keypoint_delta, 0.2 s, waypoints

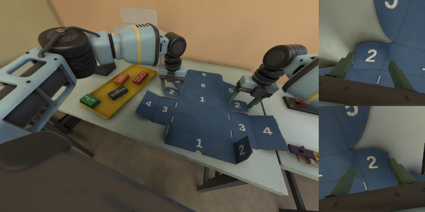R 361 362 332, -6 100 2, 95 7 -30, 76. L 64 363 421, 6 100 -2, 96 -6 -29, 76. Base. Head 22 49. Camera 394, 0 76 65, 100 0 0

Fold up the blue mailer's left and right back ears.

R471458509511499497481501507 L528457490489499503520500495 B500500500 E499500
